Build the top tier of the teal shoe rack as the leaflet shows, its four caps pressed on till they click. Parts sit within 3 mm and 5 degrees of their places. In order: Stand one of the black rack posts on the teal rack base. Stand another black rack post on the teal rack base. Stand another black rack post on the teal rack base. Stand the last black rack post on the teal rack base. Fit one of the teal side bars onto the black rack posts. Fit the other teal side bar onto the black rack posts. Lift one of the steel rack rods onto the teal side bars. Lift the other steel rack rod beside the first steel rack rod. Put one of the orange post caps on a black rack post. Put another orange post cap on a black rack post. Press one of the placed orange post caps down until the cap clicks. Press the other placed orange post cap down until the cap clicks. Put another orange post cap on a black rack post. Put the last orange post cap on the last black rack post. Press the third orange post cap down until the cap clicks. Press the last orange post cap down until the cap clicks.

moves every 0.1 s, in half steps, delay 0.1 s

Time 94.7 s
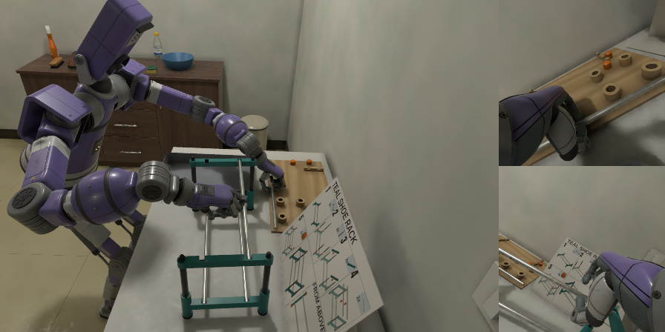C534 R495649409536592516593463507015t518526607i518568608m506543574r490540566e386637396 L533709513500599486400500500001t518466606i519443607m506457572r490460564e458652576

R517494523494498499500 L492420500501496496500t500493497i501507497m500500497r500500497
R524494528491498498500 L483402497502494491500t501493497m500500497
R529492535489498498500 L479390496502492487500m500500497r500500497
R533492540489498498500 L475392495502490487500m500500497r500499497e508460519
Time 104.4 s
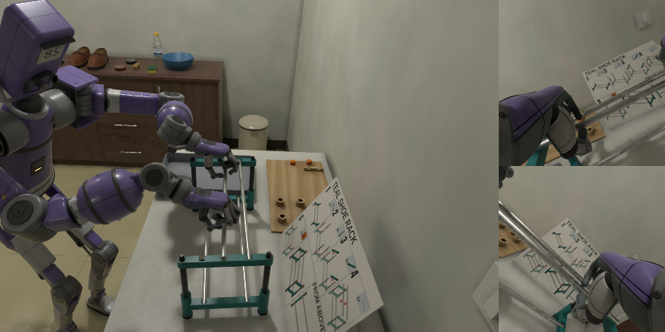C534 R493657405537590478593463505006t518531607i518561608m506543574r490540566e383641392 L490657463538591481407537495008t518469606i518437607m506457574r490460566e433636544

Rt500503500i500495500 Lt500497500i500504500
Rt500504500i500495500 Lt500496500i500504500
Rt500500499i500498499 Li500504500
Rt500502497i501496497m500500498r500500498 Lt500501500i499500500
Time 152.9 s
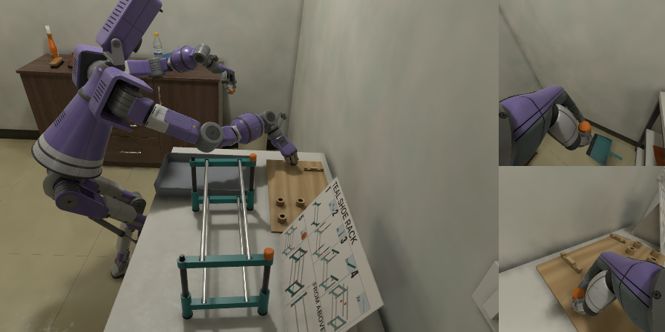C534 R558703561534592519550500413010t515528624i515562626m506544572r490540563e469659527 L485656643529592473432500426011t516472625i516438626m507455563r490457556e389640665

R500502500t501511497m500500497
Rm500500497r500500497
R500502500
Ri502489497m500500497r500501497
hold
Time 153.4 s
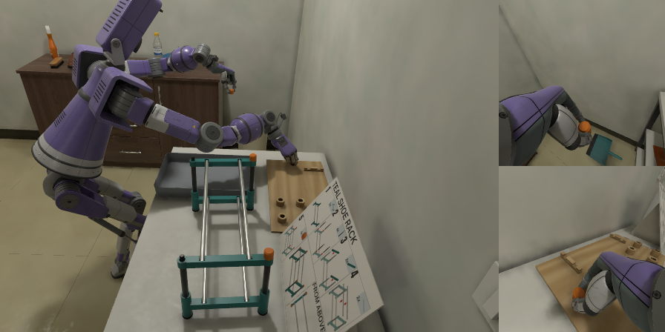C534 R558703561534592519550500413010t516529624i515562626m507544568r490540559e469659527 L485656643529592473432500426011t516472625i516438626m507455563r490457556e389640665

Rm500500497r500501498
R500490500 L500498500
R500468500m500500497r500501499 L501494498
R501438498 L501488496
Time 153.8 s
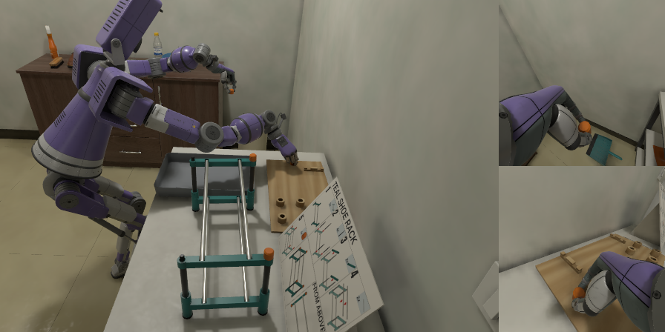C534 R558703561534592519550500413010t516529624i516563626m507544565r490542557e469659527 L485656643529592473432500426011t516472625i516438626m507455563r490457556e389640665

R499412494500498500500 L497484493500502500500
R497398493500496500500e518462476 L497482493
R497392493500494500500 L498480492500502500500
R500392493500494500500 L498476489500502500500
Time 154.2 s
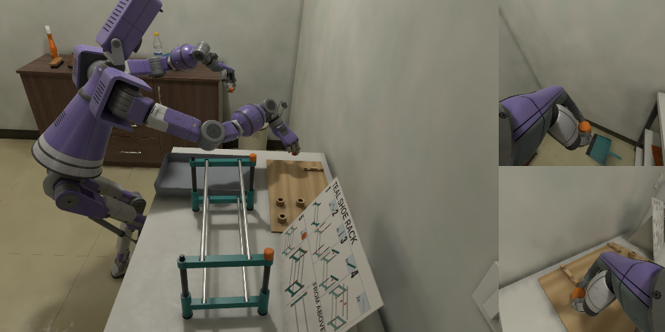C534 R558687560534592520551500414010t516529624i516563626m507544563r490542556e472654523 L485653642528592473432500427011t516472625i516438626m507455563r490457556e390639665

R498390492500494500500 L498472489
R497390493499494502500 L498472489500502500500
R497392493499494502500 L498474489500504500500e504480501
R499388494500494500500 L495474489
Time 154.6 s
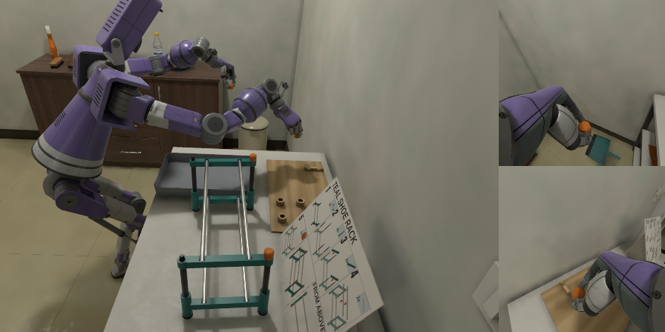C534 R557665559533592521554500416010t516529624i516563626m507544563r490542556e475645521 L485648640528592473431500428011t516472625i516438626m507455563r490457556e392636664

R497394493500494500500 L496478492
R497394493500494500500 L498480492500502500500
R497394493500494500500e508434506 L500484493
R499408494500496500500 L499488494
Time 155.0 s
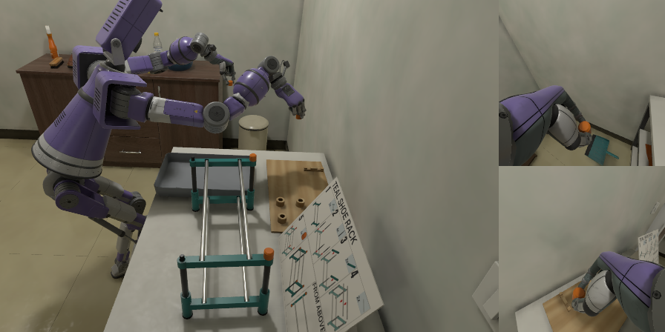C534 R557640557532592523558500419010t516529624i516563626m507544563r490542556e477631523 L484642638527592472429500429011t516472625i516438626m507455563r490457556e393633664

R499432494500496500500 L498490496
R498460499
R501484498
hold
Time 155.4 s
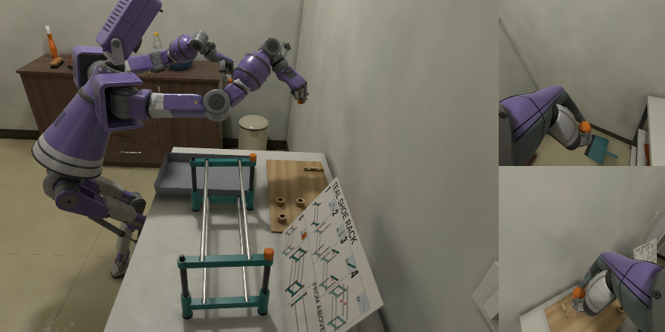C534 R556627557531592524560500420010t516529624i516563626m507544563r490542556e478624524 L484641637527592472429500429011t516472625i516438626m507455563r490457556e393632664

hold
R499500502
B499499497
B495496489
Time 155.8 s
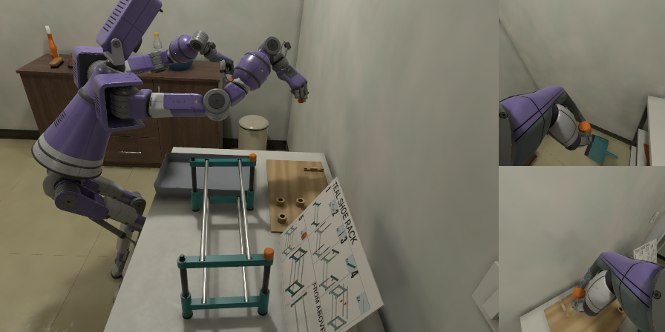C534 R556627557531592524560500420010t516529624i516563626m507544563r490542556e478624524 L484641637527592472429500429011t516472625i516438626m507455563r490457556e393632664

B488492476
B481487463
R498498492 L497496493 B476483451
B470480440
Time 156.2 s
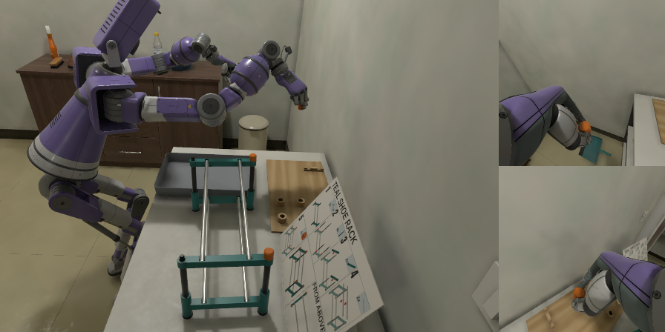C534 R553627530533592520552500415010t516529624i516563626m507544563r490542556e471624505 L488641617524592469423499436011t516472625i516438626m507455563r490457556e401632652

B466478432
B463476426
B461475421
B460475420
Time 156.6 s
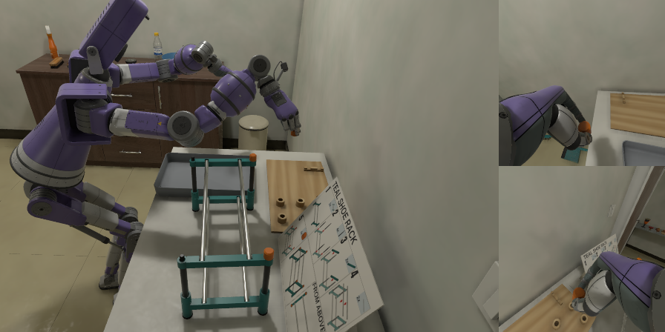C534 R540627481536592514536500407010t516529624i516563626m507544563r490542556e458624476 L492641579519592466413499451011t516472625i516438626m507455563r490457556e410632633

B460475420
B460475420
B463477427
B466478432
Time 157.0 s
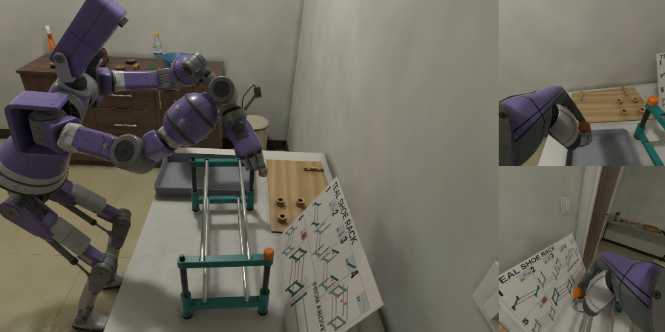C534 R506627418539592505512500401010t516529624i516563626m507544563r490542556e422624430 L485641525509592462403500475011t516472625i516438626m507455563r490457556e420632594

B471481441
B477484452
B482488463
B489492476
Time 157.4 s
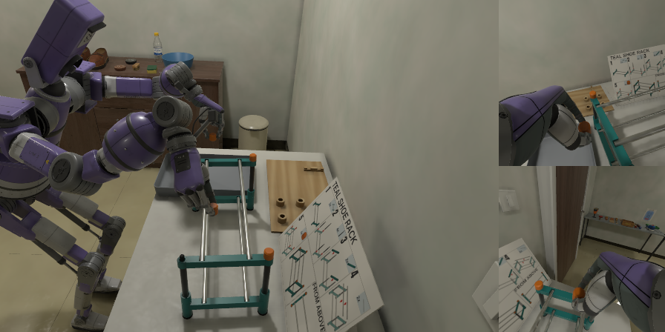C534 R483627389539592500498500400010t516529624i516563626m507544563r490542556e403624414 L475641498505592462401500488011t516472625i516438626m507455563r490457556e420632576

B495496489
hold
hold
hold
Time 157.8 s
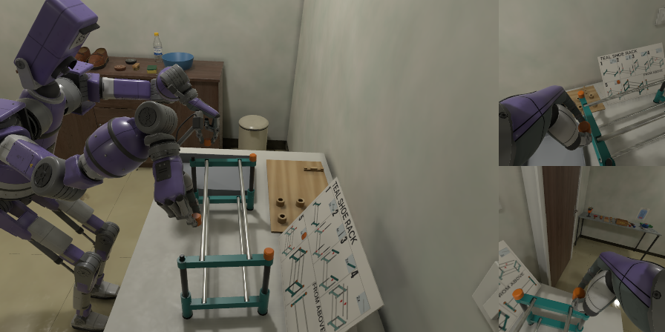C534 R477627383539592498495500400010t516529624i516563626m507544563r490542556e396624408 L473641492503592461400500491011t516472625i516438626m507455563r490457556e420632570

hold
hold
hold
hold
R489522493500490500500 L487506491500504500500
